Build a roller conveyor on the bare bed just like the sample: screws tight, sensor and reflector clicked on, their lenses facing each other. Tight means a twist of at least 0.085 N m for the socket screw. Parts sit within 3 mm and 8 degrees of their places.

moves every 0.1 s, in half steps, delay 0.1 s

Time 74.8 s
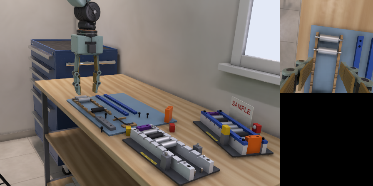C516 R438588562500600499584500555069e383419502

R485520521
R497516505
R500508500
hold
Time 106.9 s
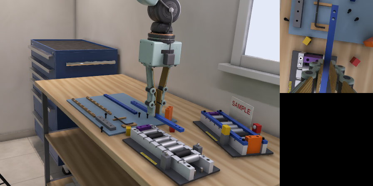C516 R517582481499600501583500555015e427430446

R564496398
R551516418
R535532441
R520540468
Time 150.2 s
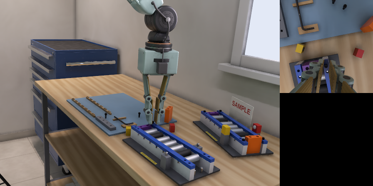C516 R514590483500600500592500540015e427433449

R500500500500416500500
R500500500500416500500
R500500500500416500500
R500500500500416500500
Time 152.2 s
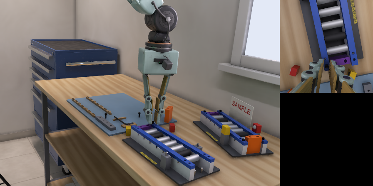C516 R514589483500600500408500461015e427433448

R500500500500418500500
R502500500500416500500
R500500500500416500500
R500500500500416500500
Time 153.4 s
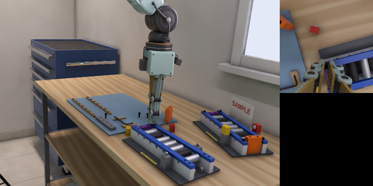C516 R514590483500600500519500402008e427433449

R500498500500510500500
R500498500500542500500
R500498500500570500500
R500498500500582500500
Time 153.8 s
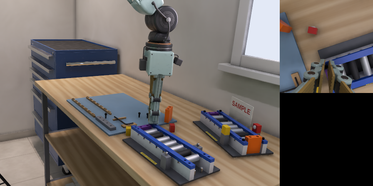C516 R514590483500600500498500400008e427433449

R500498500500584500500
R500498500500584500500
R500500500500582500500
R500500502500582500500
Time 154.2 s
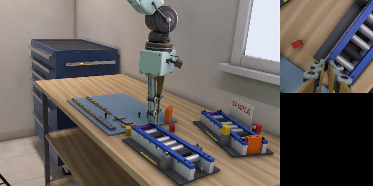C516 R514590483500600500441500420008e427433448

R500500502500582500500
R501500502500584500500
R501498502500584500500
R501498502500582500500
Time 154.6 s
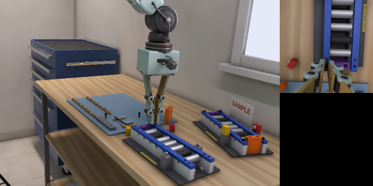C516 R514590483500600500405500469008e427434449

R501498502500582500500
R501500502500582498500
R501500502500584498500
R501500502502584499500
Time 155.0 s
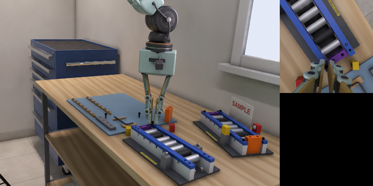C516 R514590483500600499404500529008e427433449

R503500503502582500500
R503500503502582500500
R503500503500582500500
R504500501500584498500
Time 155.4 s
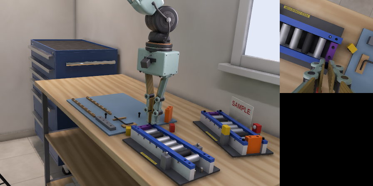C516 R514590483499600500439500579008e427434449

R504500501500584498500
R504500501500584498500
R502500500500582500500
R502500500500582500500
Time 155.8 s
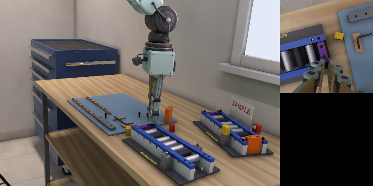C516 R514590483500600500489500599008e427434449

R502500500502582499500
R502500500500582498500
R502500500500584498500
R502500500500584500500
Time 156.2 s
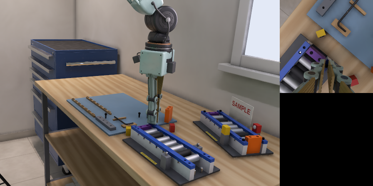C516 R514590483500600500554500584008e427433449

R502500500500582500500
R502500500500582500500
R502500500500582500500
R502500500500584498500
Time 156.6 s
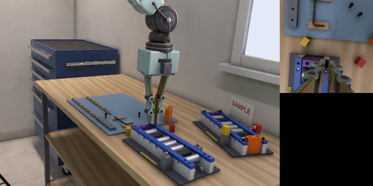C516 R514590483499600500593501537008e427434449

R502500500500584498500
R502500500500582498500
R502500500500582500500
R502500500500584500500
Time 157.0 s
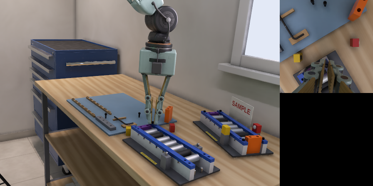C516 R514590483500600500597500477008e427433449

R502500500500584500500
R502500500500582498500
R502500500500570498500
R502500500500546498500
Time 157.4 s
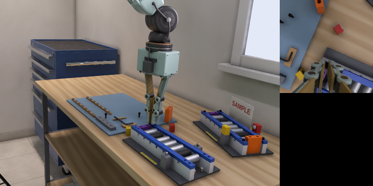C516 R514590483500600500571500430008e427434449

R502500500500524500510
R502500500500508500507
hold
hold
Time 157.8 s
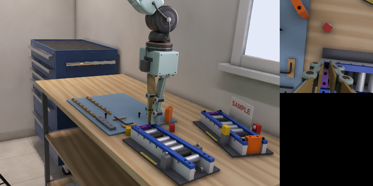C516 R514590483500600500553500415018e427434449

hold
hold
hold
hold
R500500500500466500500
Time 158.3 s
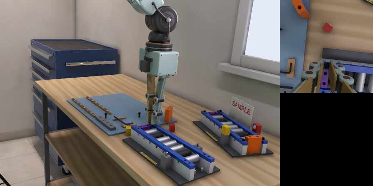C516 R514590483500600500554500416015e427434449

R500500500500430500500
R500500502500416500500
R500500502500416500500
R500500500500416500500
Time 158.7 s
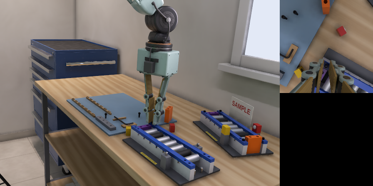C516 R514590483500600500590500457015e427434449

R500500498500416500500
R500500500500416500500
R500498500500416500500
R500500500500416500500
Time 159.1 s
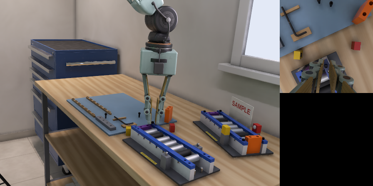C516 R514590483500600500598500518015e427433449

R500500500500416500500
R500500500500416500500
R500500500500416500500
R500500500500416500500
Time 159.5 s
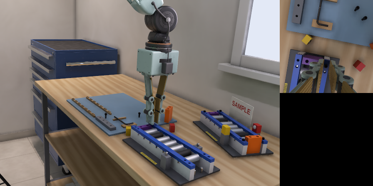C516 R514590483500600500569500572015e427433449

R500500500500416500500
R500500500500416500500
R500498500500416500500
R500500500500416500500
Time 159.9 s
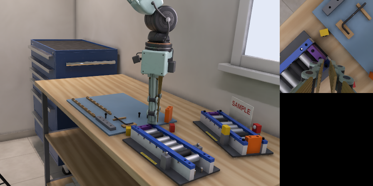C516 R514590483500600500522500598015e427433449

R500500500500416500500
R500500500500416500500
R500500500500416500500
R500500500500416500500
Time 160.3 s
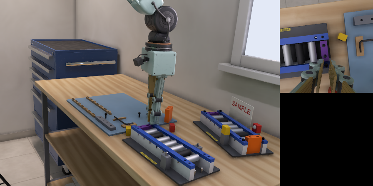C516 R514590483500600500454500589015e427433449

R500500500500416500500
R500500500500416500500
R500500500500416500500
R500500500500416500500
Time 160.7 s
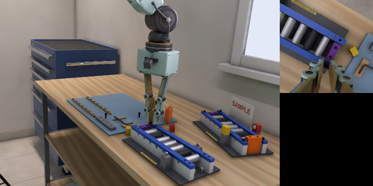C516 R514590483500600500414500552015e427433448

R500500500500416500500
R500500500500416500500
R500500500500416500500
R500502500500416500500
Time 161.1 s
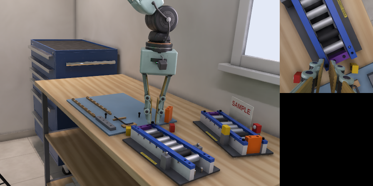C516 R514590483500600500401500484015e427433449

R500500500500416500500
R500500500500416500500
R500500500500416500500
R500500500500416500500
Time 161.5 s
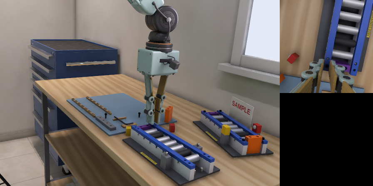C516 R514590483500600500424500435015e427434449

R500500500500416500500
R500500500500418500500
R500500500500418500500
R500500500500416500500
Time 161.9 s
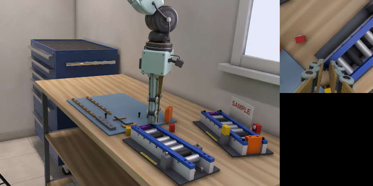C516 R514590483500600500476500403015e427434449

R500500500500426500485
R500500500500458500500
R500500500502486500500
hold
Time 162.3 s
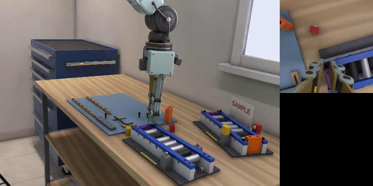C516 R514590483500600499518499402011e427434449

hold
hold
R500500500500512500500
R500500500500542500500
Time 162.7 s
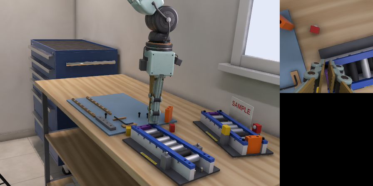C516 R514590483500600500516500401008e427433448

R500500500500570500500
R500500502500582500500
R500500502500582500500
R500500502500582500500
